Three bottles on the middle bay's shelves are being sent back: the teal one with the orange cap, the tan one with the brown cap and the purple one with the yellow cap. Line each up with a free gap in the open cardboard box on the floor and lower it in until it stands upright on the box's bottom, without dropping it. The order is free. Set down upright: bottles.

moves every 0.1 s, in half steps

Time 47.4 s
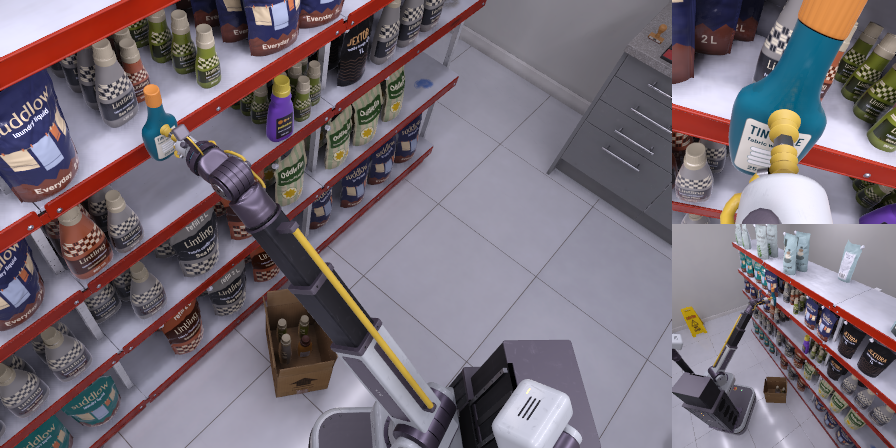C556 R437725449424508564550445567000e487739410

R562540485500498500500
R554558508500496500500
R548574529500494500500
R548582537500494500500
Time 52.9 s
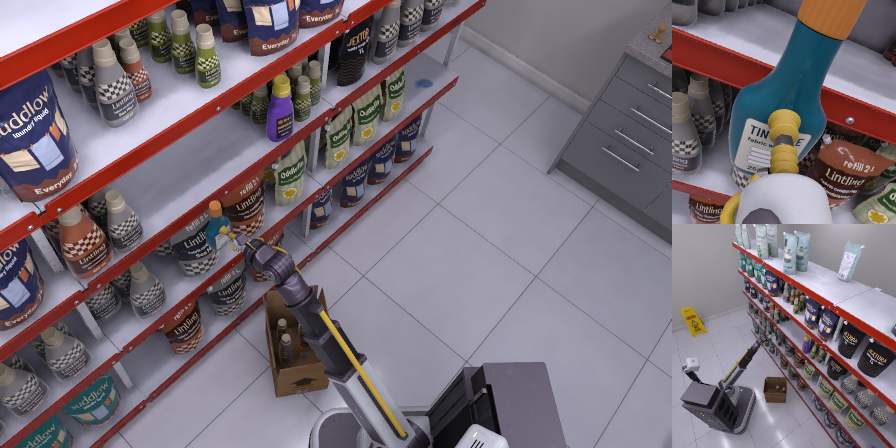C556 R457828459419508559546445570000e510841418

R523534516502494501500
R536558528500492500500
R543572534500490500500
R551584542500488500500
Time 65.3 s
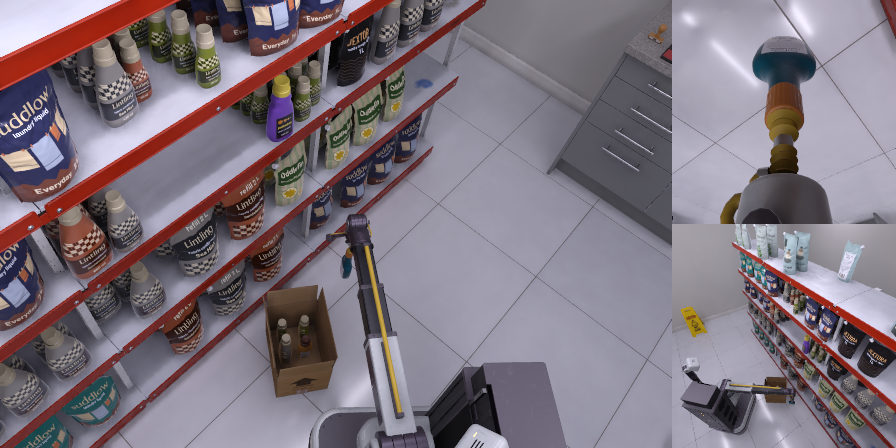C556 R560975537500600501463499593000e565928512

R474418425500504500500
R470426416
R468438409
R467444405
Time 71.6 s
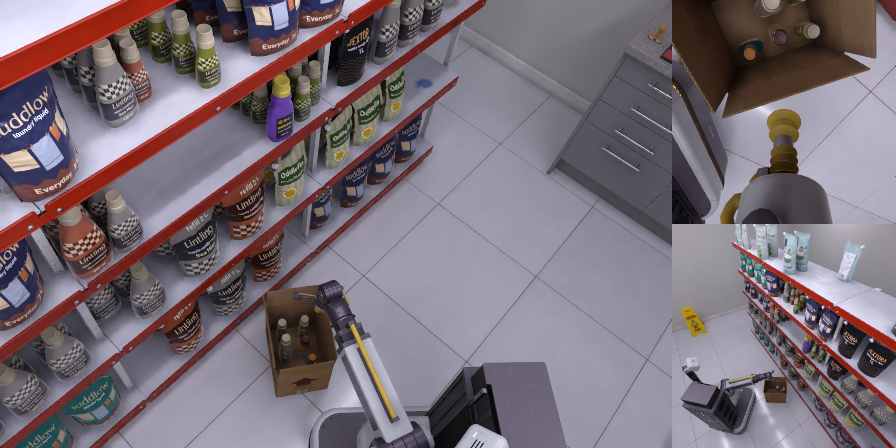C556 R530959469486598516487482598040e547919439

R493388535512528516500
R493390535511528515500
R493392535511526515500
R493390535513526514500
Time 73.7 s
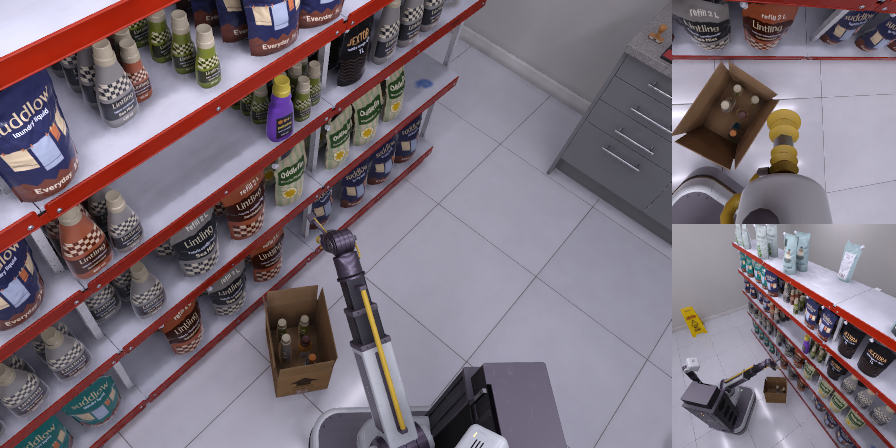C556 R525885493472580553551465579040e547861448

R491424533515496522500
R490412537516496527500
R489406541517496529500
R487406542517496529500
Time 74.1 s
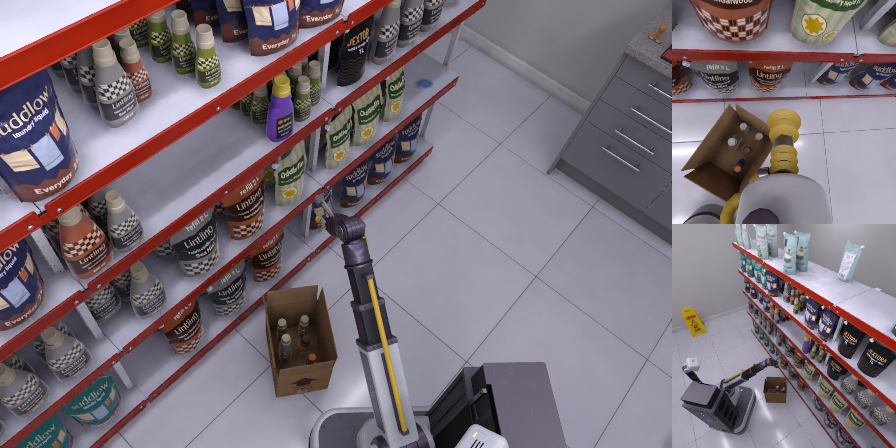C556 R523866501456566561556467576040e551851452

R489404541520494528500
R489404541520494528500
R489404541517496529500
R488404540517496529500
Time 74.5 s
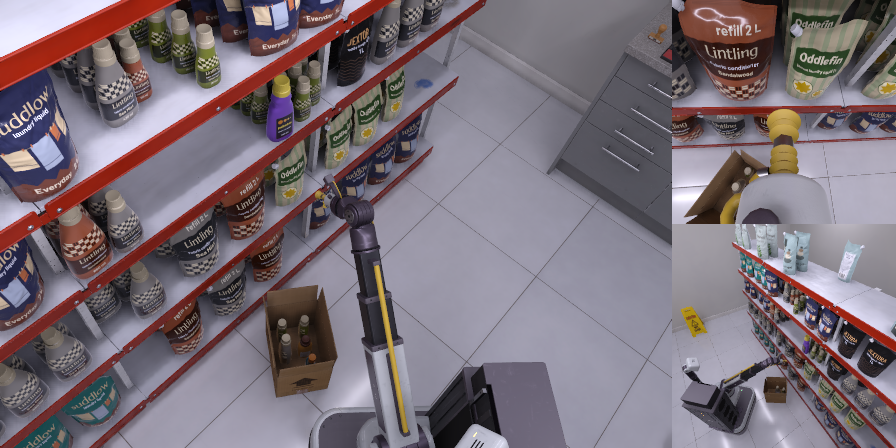C556 R521846509442548566560469574040e554840458

R487402542519496530500
R489404543519496530500
R489402543517496529500
R489402541518494527500
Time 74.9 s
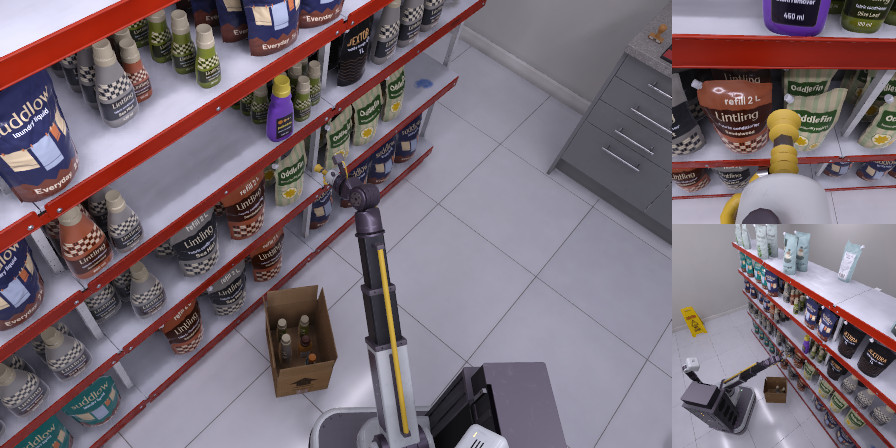C556 R518826518433526569563473572040e556831465

R488404540520494528500
R490412539518496527500
R491422535514496524500
R493438525511498520500
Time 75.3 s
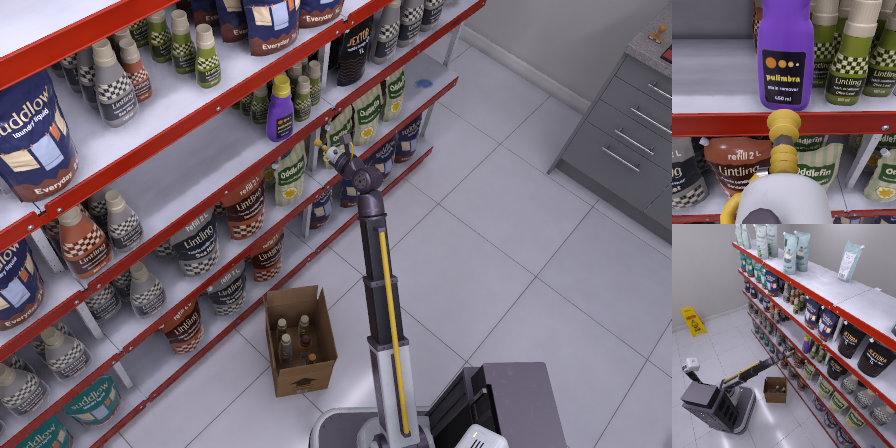C556 R516808526427505569566476571040e556823474

R494458517509498513500
R496478507
R499494504501500502500
hold
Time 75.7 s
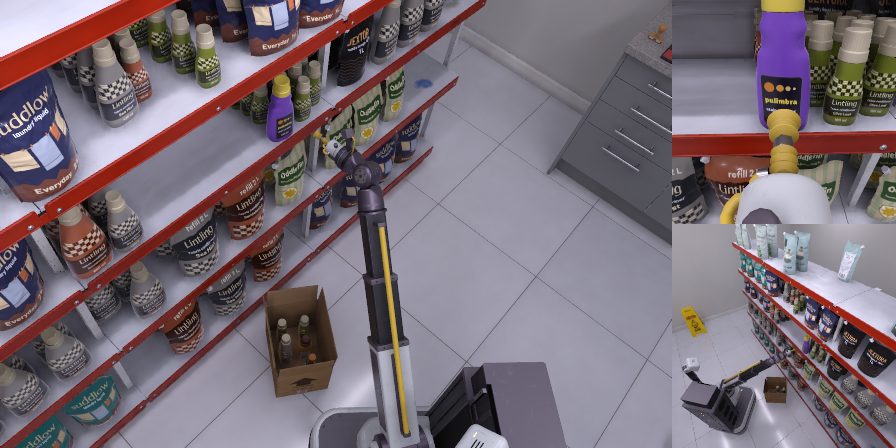C556 R516804527427500568567477571040e556820476

hold
hold
R487494509500504500500
R473486518500508500500
R455478532500514500500
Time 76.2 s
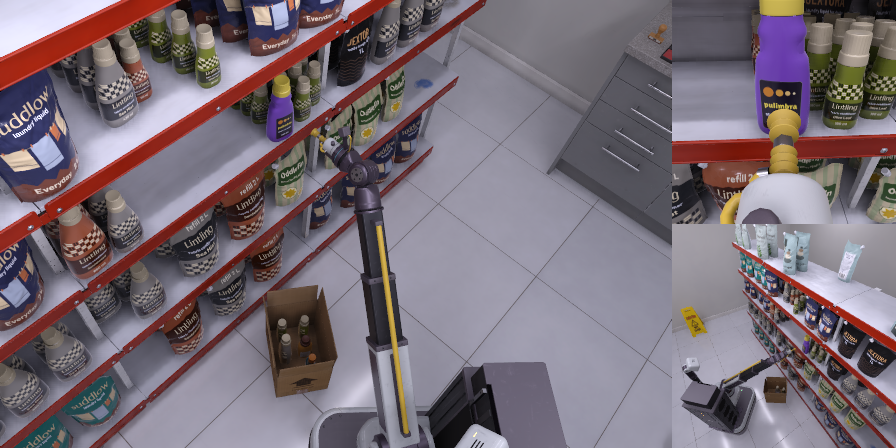C556 R513803529429500570569477569040e553819477

R446474540500518500460
R436472549500518500500
R437474552500516500500
R446482550500512500500
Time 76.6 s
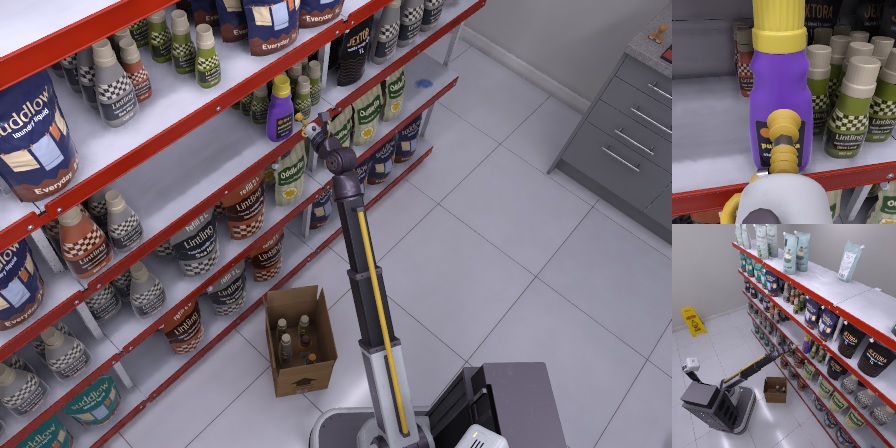C556 R501797539438500578576477560000e538813483

R458490543
R474498530500502500500
R482500520
R490500514
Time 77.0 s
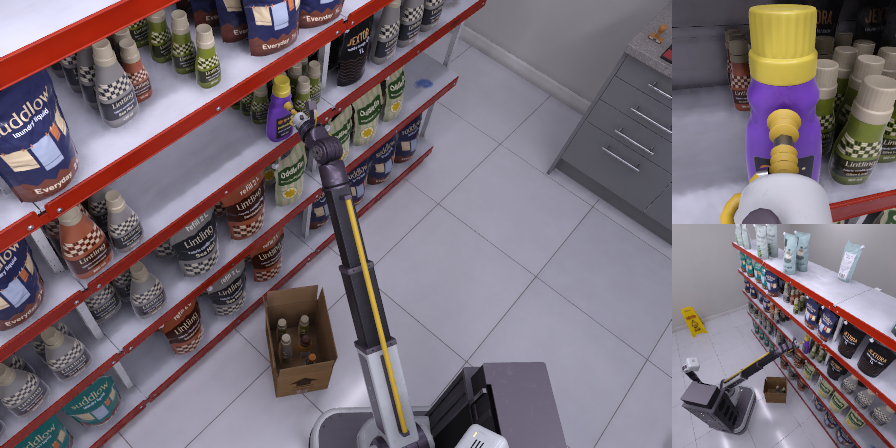C556 R494796546440500580578477558000e531812489

R493500513
R496500507
hold
hold
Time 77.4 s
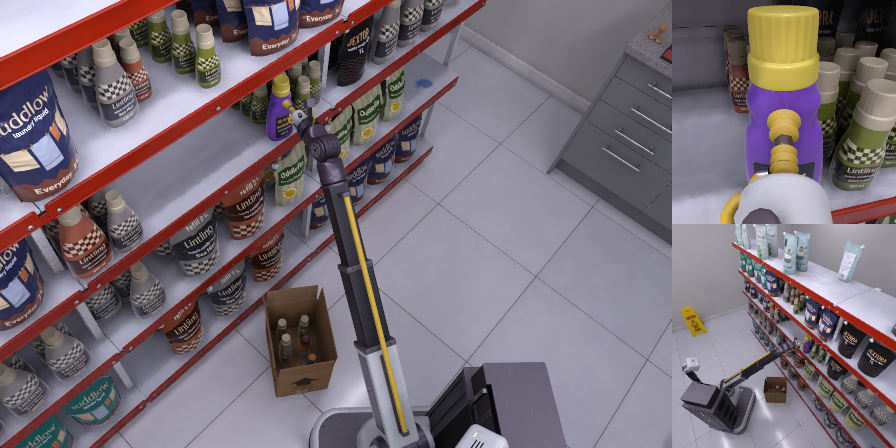C556 R493796547440500580578477558000e530812491

R500494500505500503500
R500488500511500507500
R501482498514500510500
R501480496515500512500
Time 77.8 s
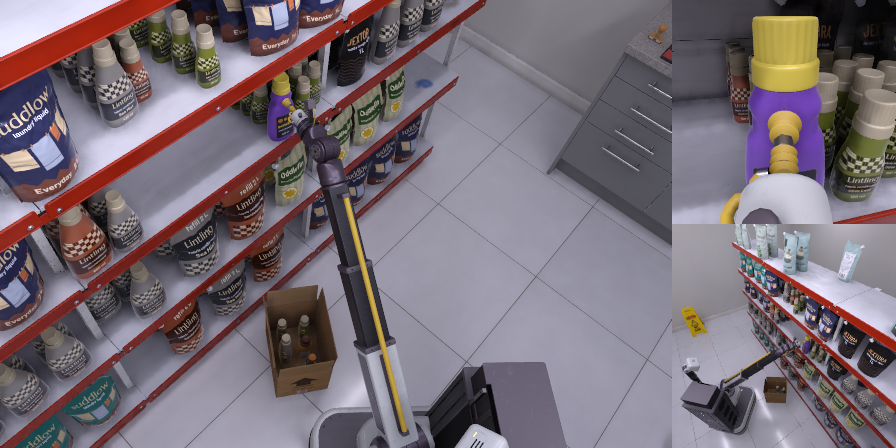C556 R493794547440492580579477557000e530813491

R503480497515500512500
R503482497513500512500
R509484490512500509500
R518488478511500507500
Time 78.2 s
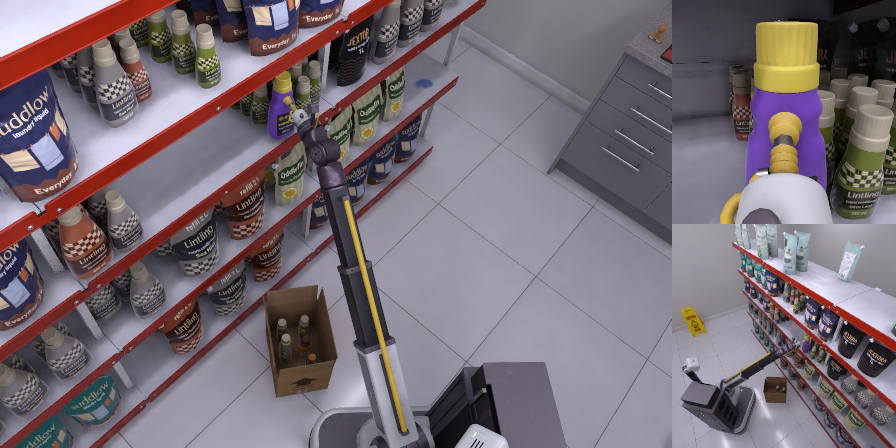C556 R494791546441481579581477555000e530815490

R531492459
R542496443
R552498429
R557498424
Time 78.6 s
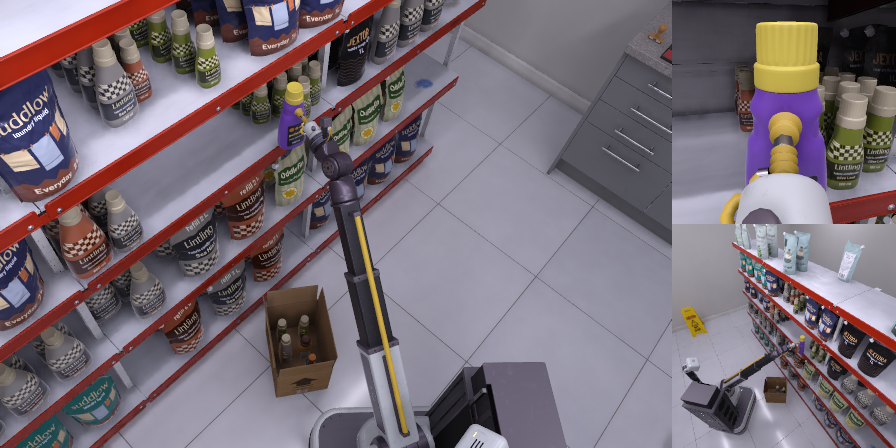C556 R503791533442479578581477554000e538816480

R553504431
R548514444501498502500
R536532464501496502500
R527550482502494501500
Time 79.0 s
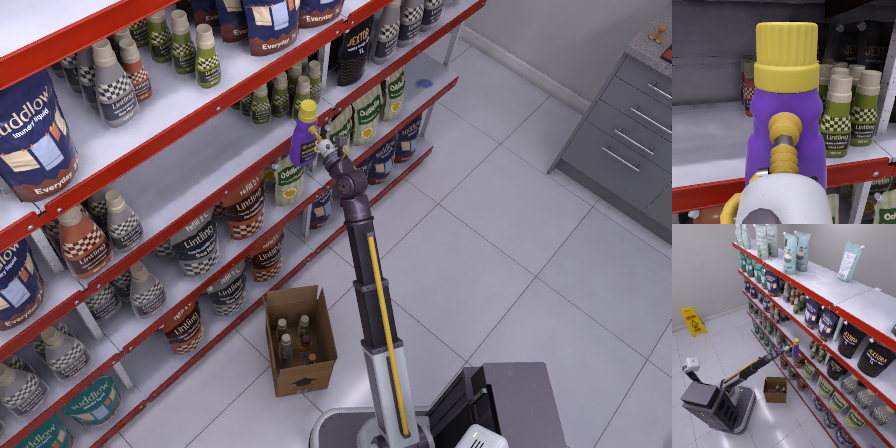C556 R512796523440479577580478556000e547821468

R521570499502492501500
R520582511502490501500
R515580514500492500500
R513572512500492500500
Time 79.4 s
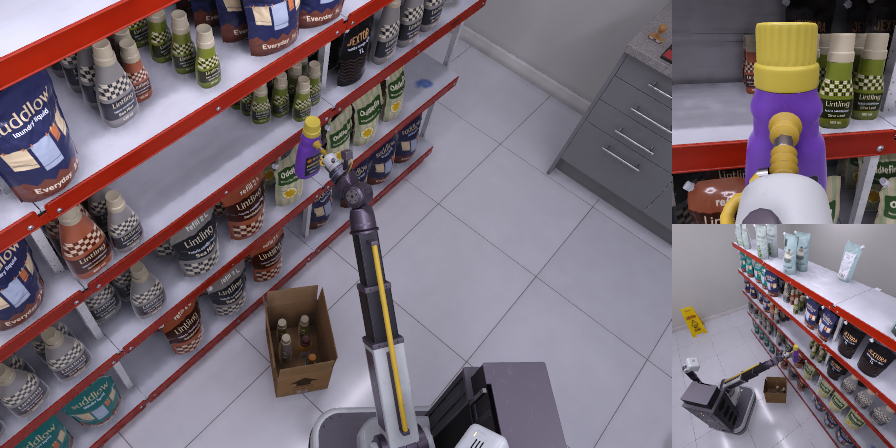C556 R516812525436479574576477560000e553836470

R508554508
R506538508502496501500
R503518503
hold
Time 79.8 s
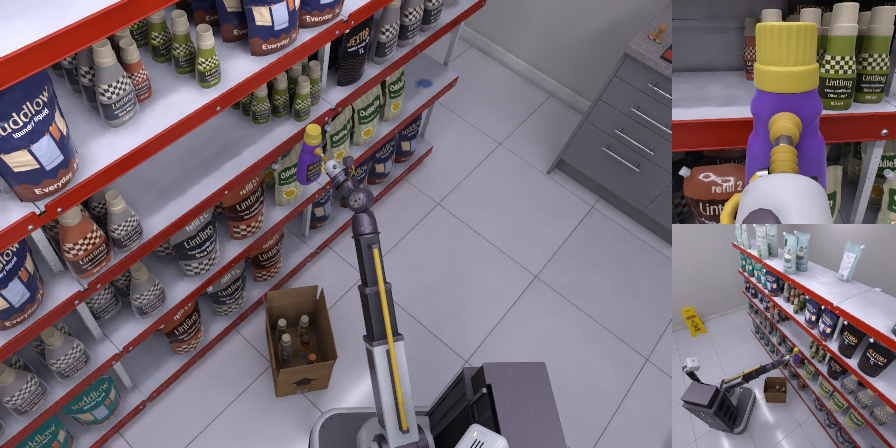C556 R517820526434479572575477562000e555844472

hold
hold
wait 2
R504516501501498502500
R509536504501494502500
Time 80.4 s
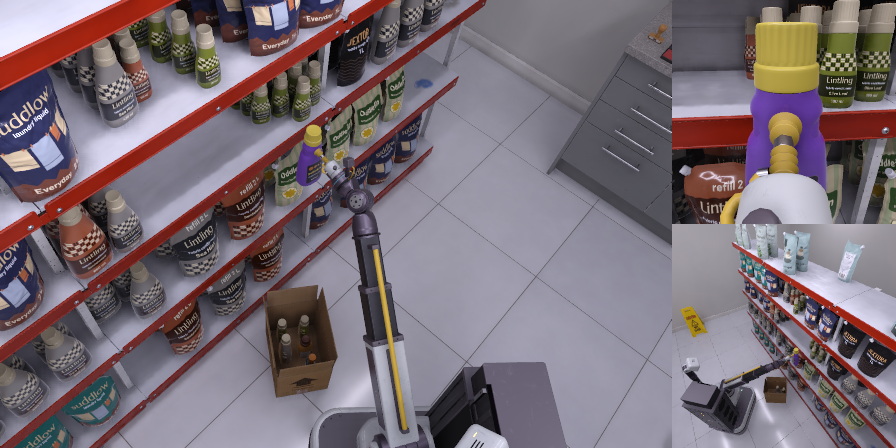C556 R518822526433479571574477563000e556845472

R515560506500492500500
R517576506500490500500
R520594509502488501500
R524606510502486501500
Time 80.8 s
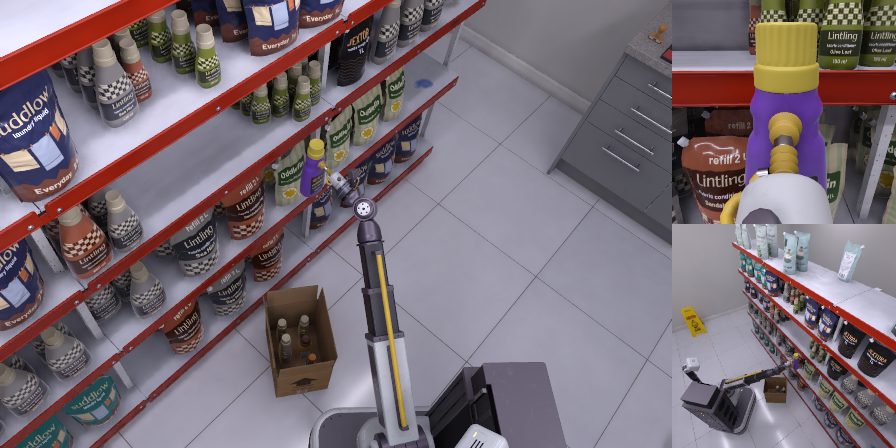C556 R522839528428479566569477569000e561859475

R526612511500486500500
R526612511500486500500
R524610510500486500500
R526612511502486501500
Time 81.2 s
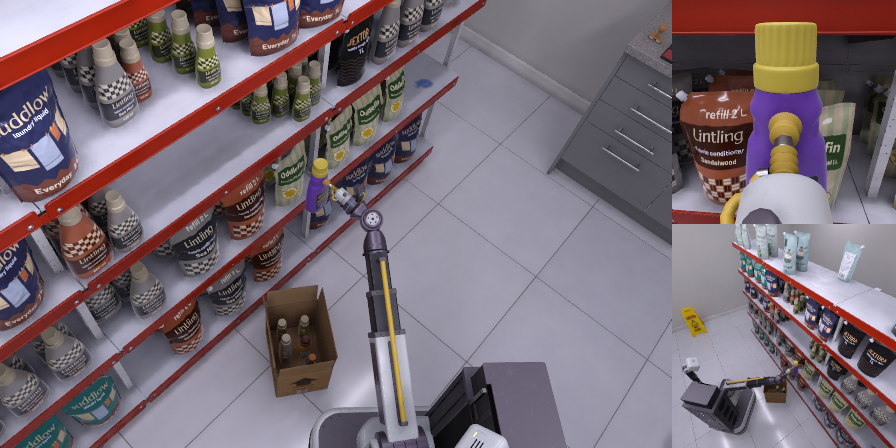C556 R527863530421479558561477576000e568879479

R526612511502486501500
R526610511499486502500
R524608510499486502500
R524610510500486500500
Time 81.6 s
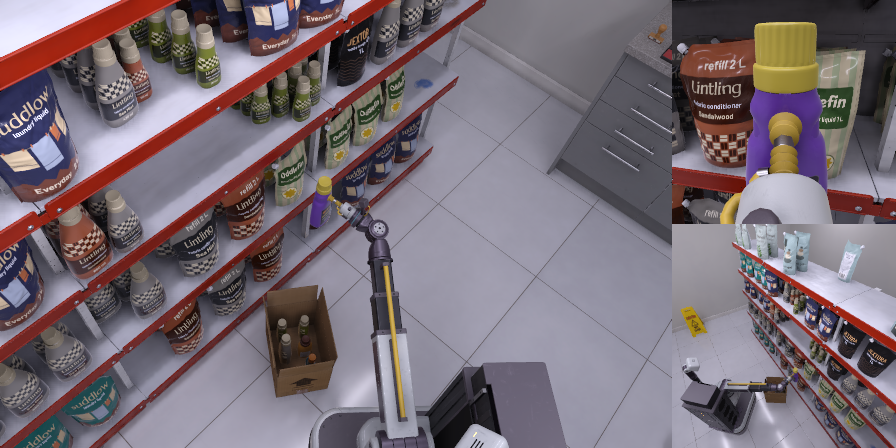C556 R533887533416479550554478581000e575900484

R524610510502484501500
R524610510502484501500
R526610513500486500500
R524610510500486500500
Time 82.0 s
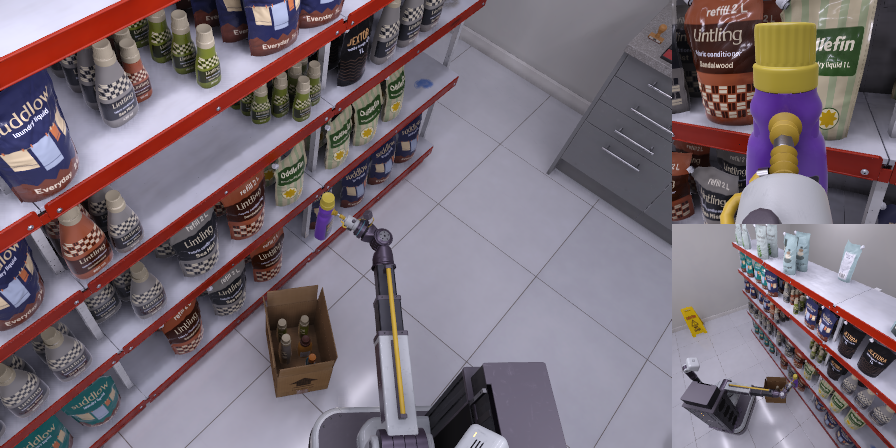C556 R538911535411479540544477587000e582920490

R524610510500486500500
R524610510500486500500
R524610510500486500500
R526610511502486501500
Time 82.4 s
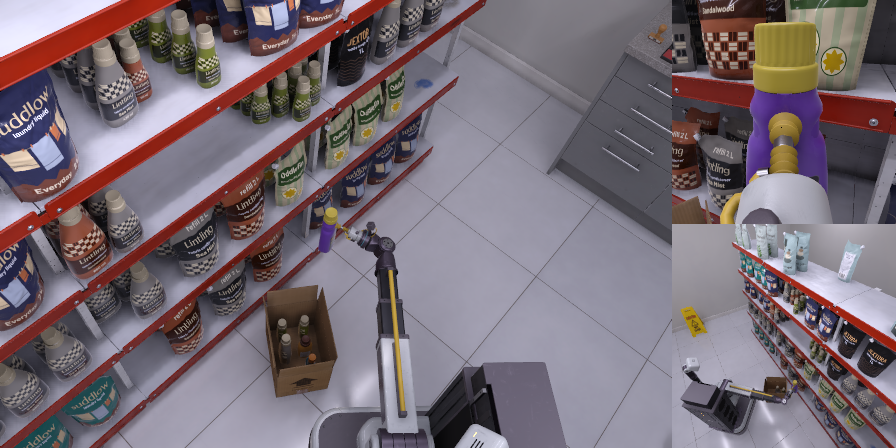C556 R543935537407479531535477591000e588941496

R526610511502486501500
R524610512499486502500
R524610512499484502500
R524610510500484500500
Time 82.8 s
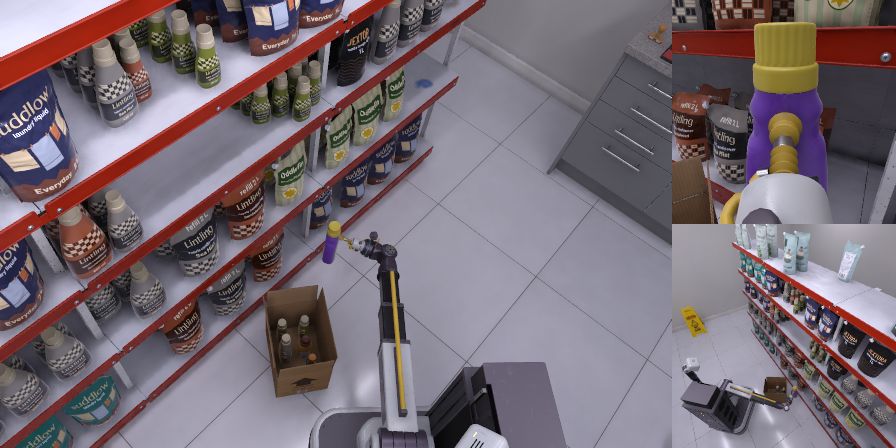C556 R549958540404479521525477594000e594961504

R524610510502486501500
R526612511502486501500
R526612511500486500500
R524610510500486500500
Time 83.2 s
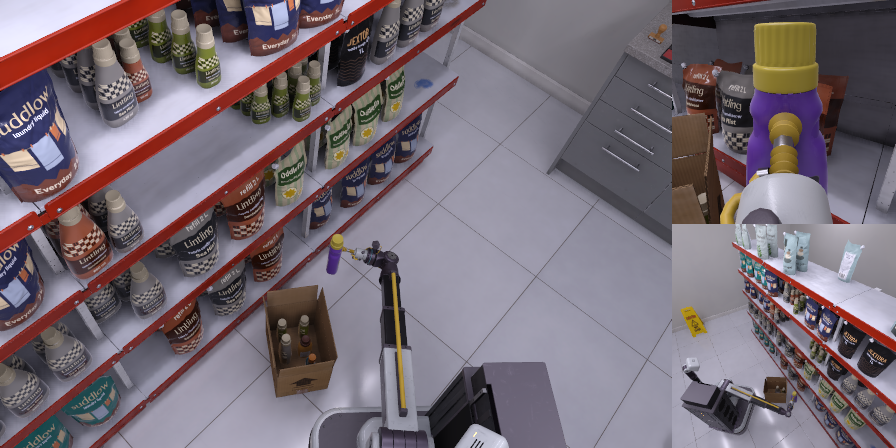C556 R554982542403479511516477596000e599982512

R524608510499486502500
R526610513499484502500
R526610511502484501500
R524610510502486501500
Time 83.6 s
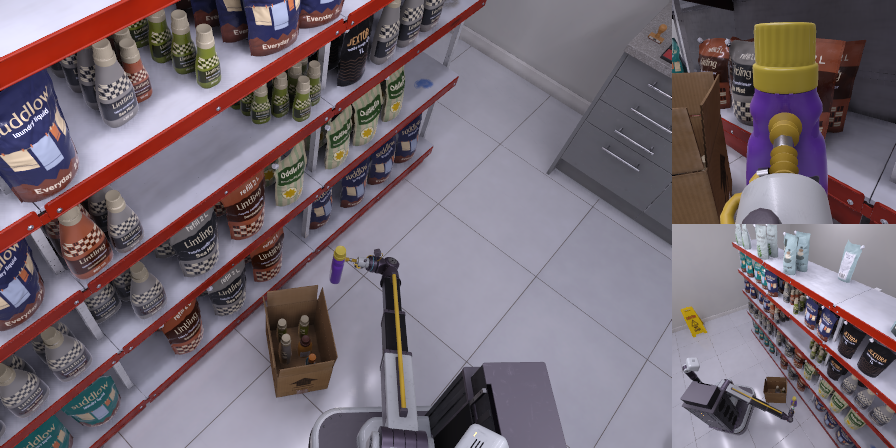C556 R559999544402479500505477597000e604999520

R522612510500486500500
R522612510499486502500
R520610509499488502500
R518612509502490501500
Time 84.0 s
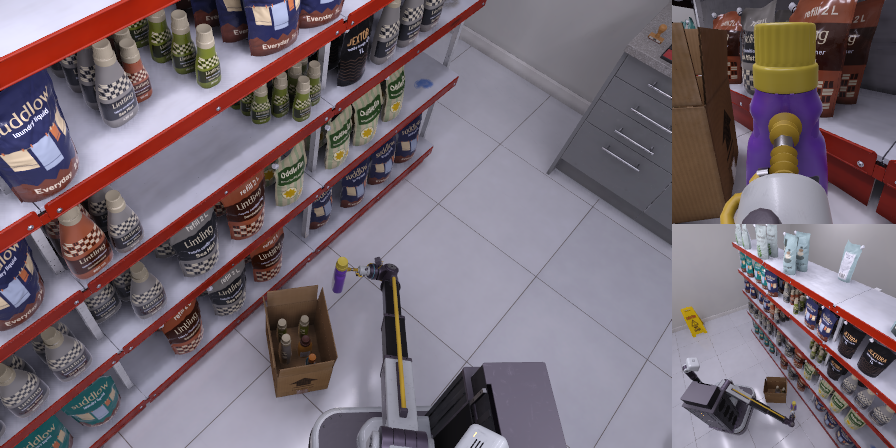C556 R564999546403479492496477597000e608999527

R513610505502492501500
R509606504
R504592501499498502500
R502578501
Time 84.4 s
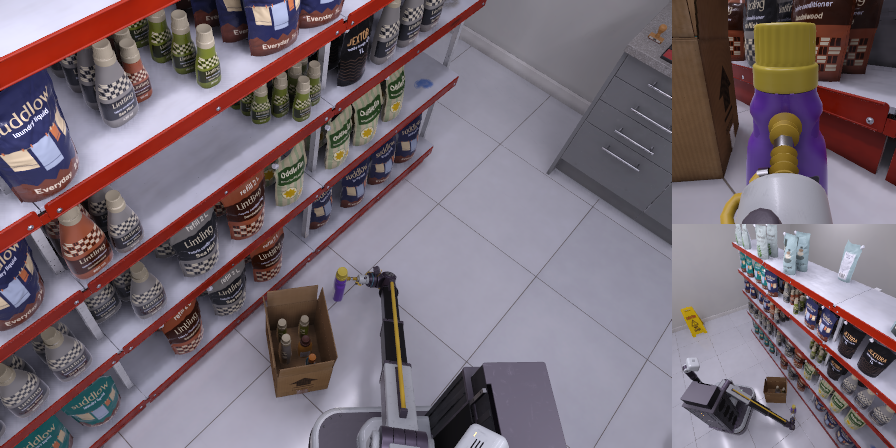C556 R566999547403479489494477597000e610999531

R500556500500498500500
R499536502
R500524500
R501516498499500502500
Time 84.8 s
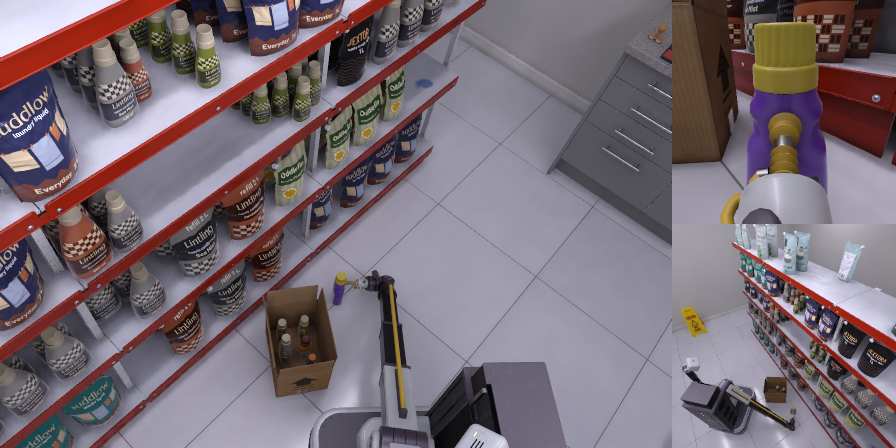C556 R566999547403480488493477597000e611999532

R500508500
hold
R498502499
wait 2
R500504500498500499530
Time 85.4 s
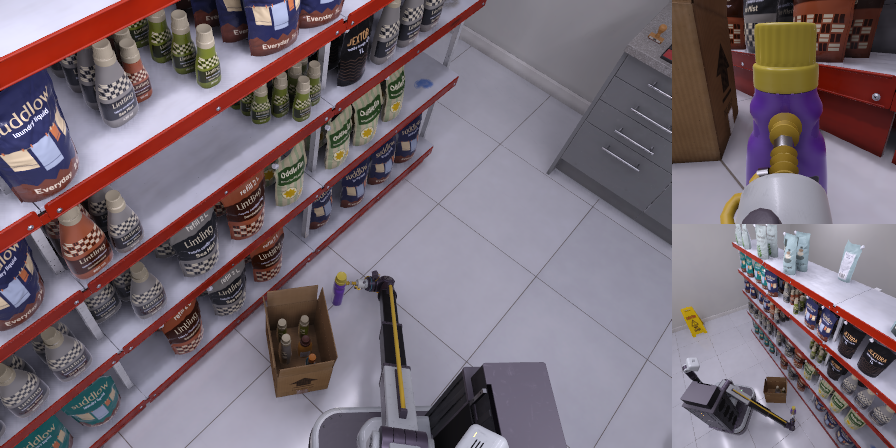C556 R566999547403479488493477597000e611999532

hold
hold
hold
R498500499
